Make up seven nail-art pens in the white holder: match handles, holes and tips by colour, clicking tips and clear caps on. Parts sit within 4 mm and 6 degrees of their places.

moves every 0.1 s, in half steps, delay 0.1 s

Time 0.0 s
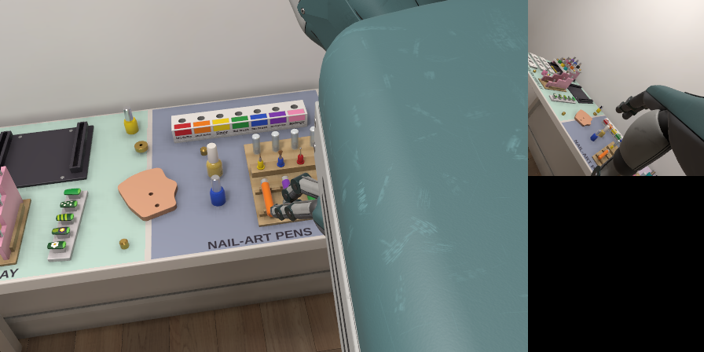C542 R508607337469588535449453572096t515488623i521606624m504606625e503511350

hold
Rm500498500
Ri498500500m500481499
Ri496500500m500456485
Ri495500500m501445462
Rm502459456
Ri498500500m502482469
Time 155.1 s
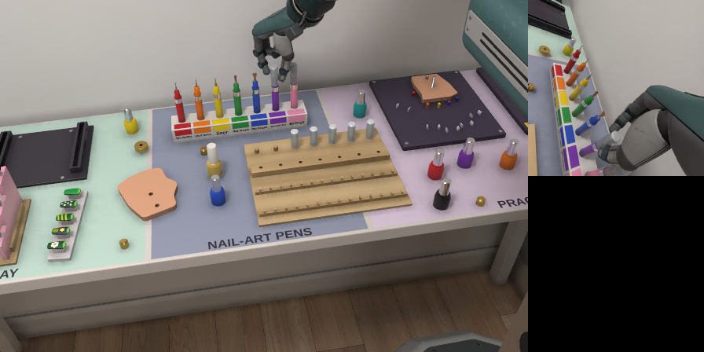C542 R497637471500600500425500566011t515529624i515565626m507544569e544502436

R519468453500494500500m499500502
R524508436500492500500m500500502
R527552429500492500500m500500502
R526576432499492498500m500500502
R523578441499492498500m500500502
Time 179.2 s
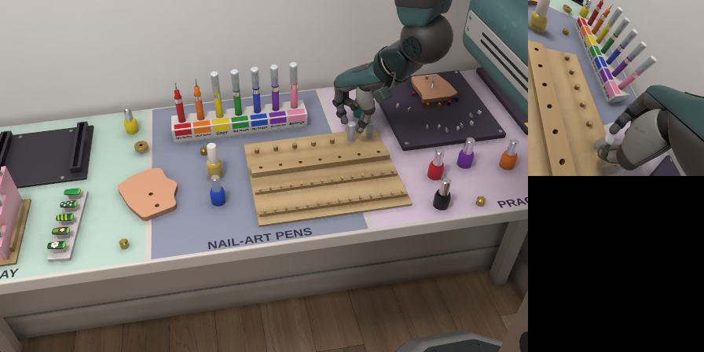C542 R533657453500600500431500572010t515529624i515565626m506543574e546517444

hold
R500502500
hold
hold
Rt500505500i501494500
hold
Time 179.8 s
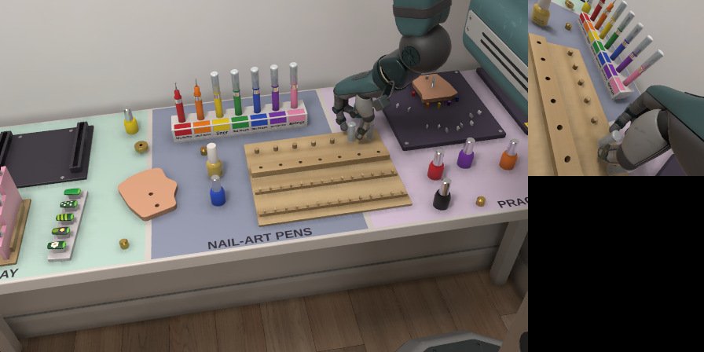C542 R533659453500600500431500572010t515529624i515565626m506543574e546520445

Rt500505500i501493500
Rt499504500i500493500
Rt500503499i500496498
Rt500507498i501493497m500500498
Rt501511496i502490495m501500497
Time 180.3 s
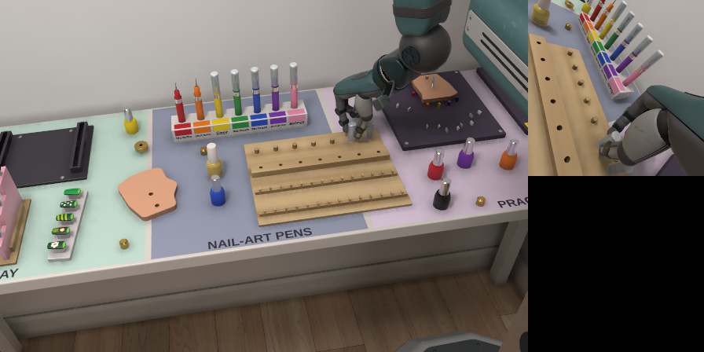C542 R533659453500600500431500572003t515533625i516558626m506543574e546519445

hold
R498490501t501511497i502490497m500500497
R494472502500498500500m500500497
R472456505500494500500m500500497
R439444510500490500500
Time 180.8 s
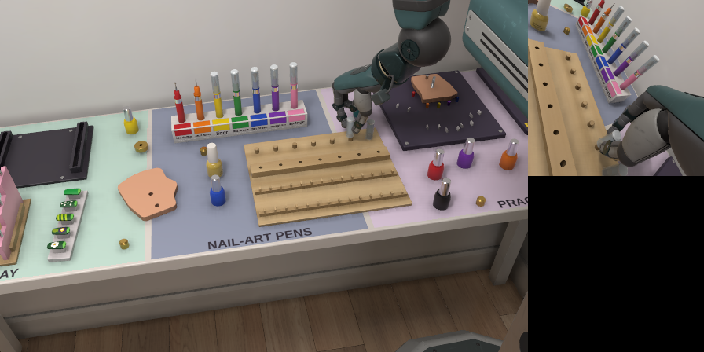C542 R532656453500600500430500572002t515534624i517558626m506544569e546517444

R412440516500488500500i501489496m500500497
R401440518500486500500
R397442519500486500500
R394444518500488500500m500500497
R393448517500488500500
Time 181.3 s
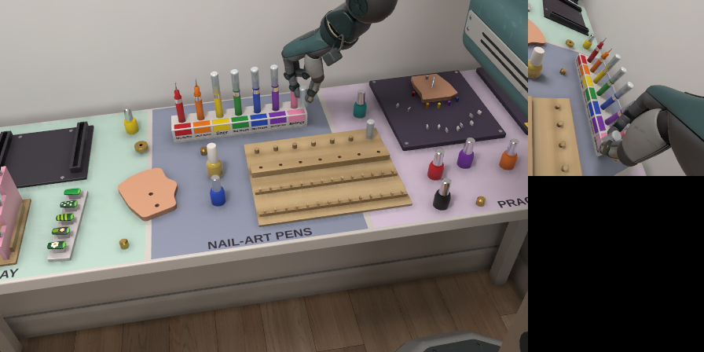C542 R508640458500600500422500563002t515534624i516558625m507544566e544502435

R391450518501490502500
R390454519501490502500m500501499
R390456519500490500500
R389464517500492500500
R388476520500492500500
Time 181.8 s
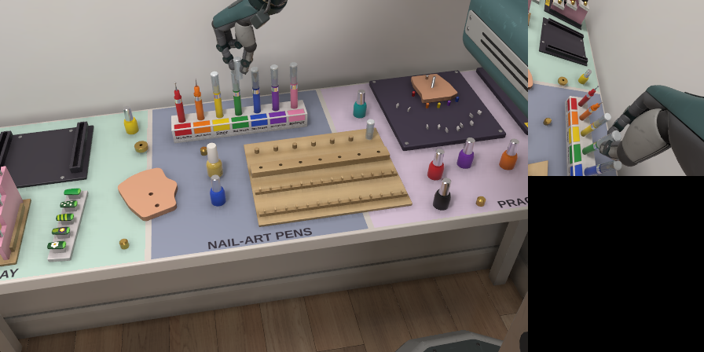C542 R478628463501600500417501555002t515534624i516558625m507545563e541498427

R406496515501494502500
R441520509501496502500
R473526503
R491516501
hold
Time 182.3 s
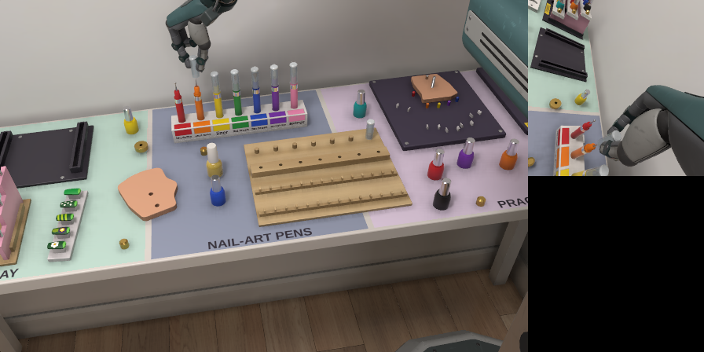C542 R461629466500600500414500552002t515534624i516558625m507545563e535507426

hold
R500498500
R498502501
R497510499
R497518499
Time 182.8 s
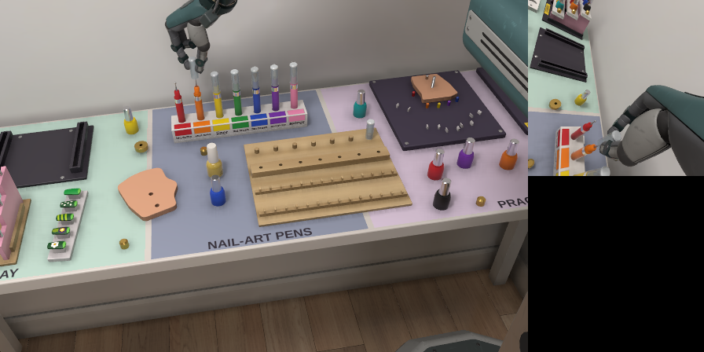C542 R461630466500600500414500552002t515534624i516558625m507545563e535508426

R498522501500500500500
R500524500
R502520499
R502516499
R500514500
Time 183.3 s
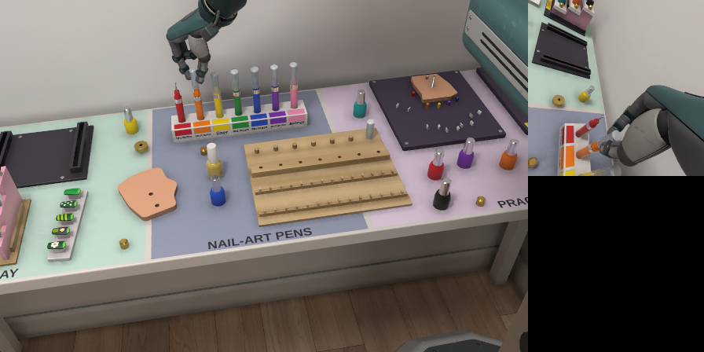C542 R461636466500600500414500552002t515534624i516558625m507545563e533513427

R500514500
R500512500
R500508500
hold
hold
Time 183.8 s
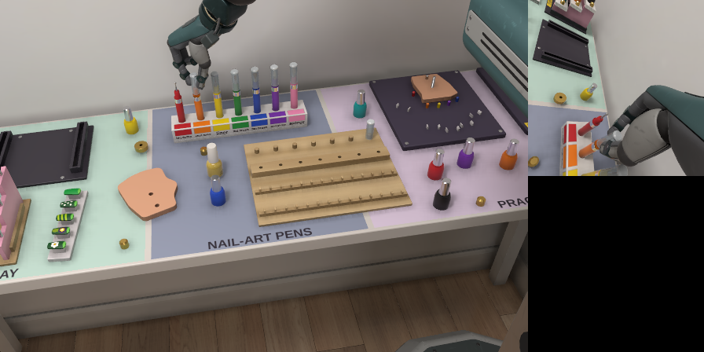C542 R460638466500600500414500552002t515534624i516558625m507545563e533516427

Rt501505499i501495499
Rt500499500i500499500
Rt500498500i500502500
Rt500496500i500504500
Rt500495500i499506500m500500502
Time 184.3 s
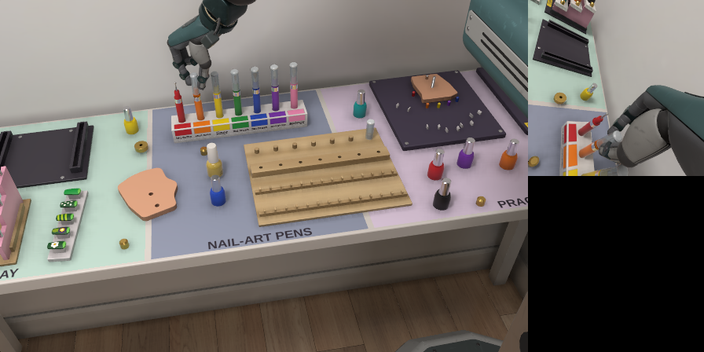C542 R460639466500600500414500552005t515532625i516559626m507545563e533516427

Rt500496500i499505500m500499505
Rt500499500m500499504
Rm500499507
R503486501
R503462501m499500505
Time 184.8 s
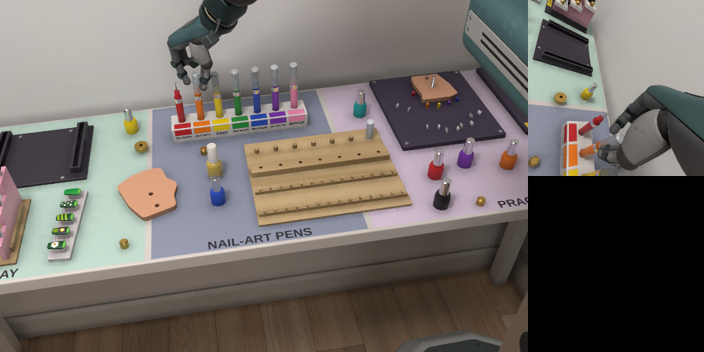C542 R460639466500600500414500552011t515529625i515565626m507543570e533516427

R527450497500502500500
R568454490500504500500m500500502
R604474486500508500500
R621498483500510500500
R626518483499512498500
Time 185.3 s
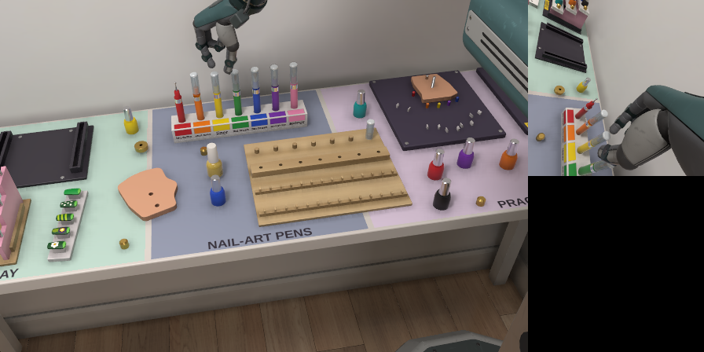C542 R476629464499600500417499555011t515529625i515565626m507543574e538501427

R626528483499512498500
R624532484499512498500
R624536484499514498500
R623538485500516500500
R623540485500516500500
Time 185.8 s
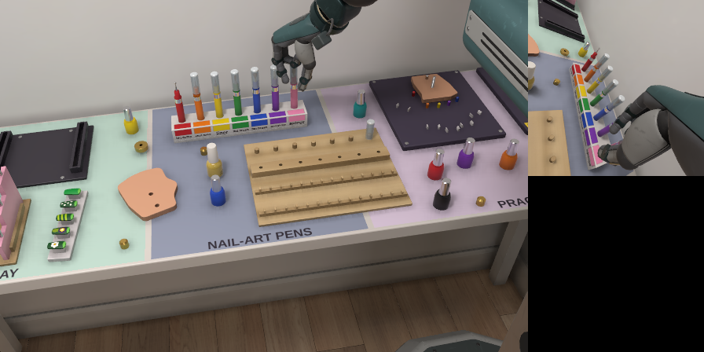C542 R509637459500600500424500565011t515529625i515565626m507543574e545497433

R623544485499518498500
R619548487499520498500
R601546489500518500500
R572542492502512499500
R541530496502508499500
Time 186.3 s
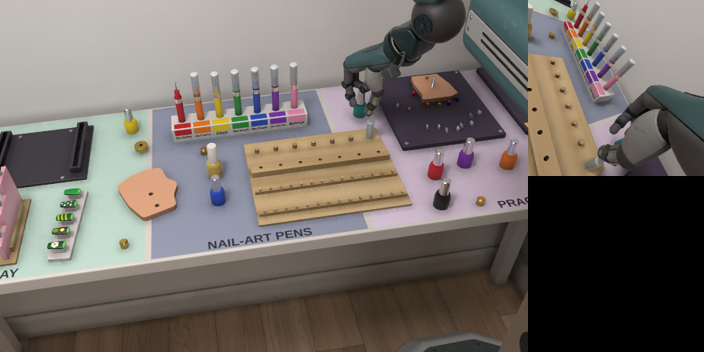C542 R538649455499600500435500576011t515529625i515565626m507543574e551507445

R519514499
hold
R503500501499500498500
R500500500
hold
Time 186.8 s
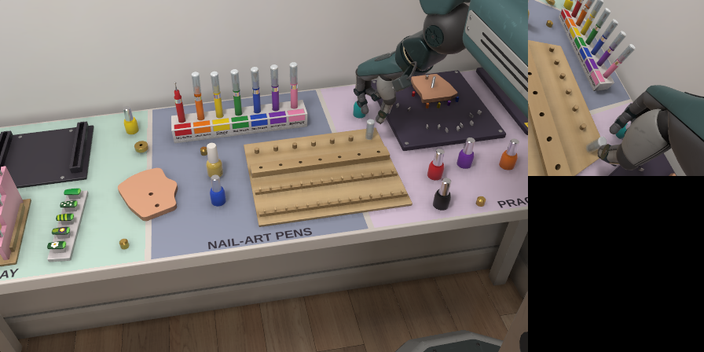C542 R542651455500600500437500578011t515529625i515565626m507543574e552512448

hold
hold
hold
hold
hold
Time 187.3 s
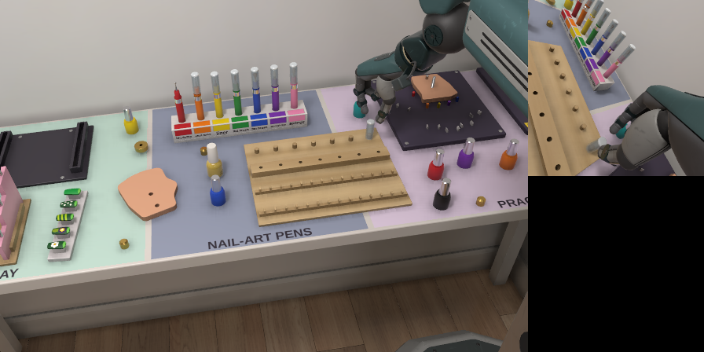C542 R542651455500600500437500578011t515529625i515565626m507543574e552512448

hold
R500508500
R499518498
R499528498
R499532498
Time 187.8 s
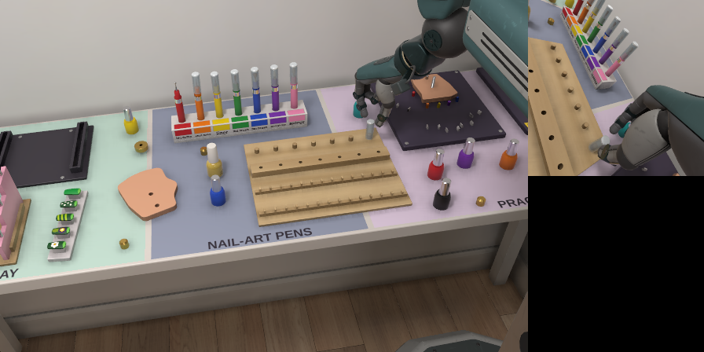C542 R542654455500600500437500578011t515529625i515565626m507543574e552514448

R502530499
R502522499
R500510500
hold
hold
